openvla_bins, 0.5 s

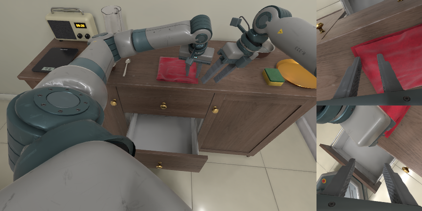R 211 -104 642, -37 47 80, 88 -11 47, 60. L 163 -151 769, 9 38 92, -95 -24 20, 34. Camera 1341, 0 -63 -78

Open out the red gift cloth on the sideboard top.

128 128 128 128 128 128 119 128 135 137 128 128 128 51
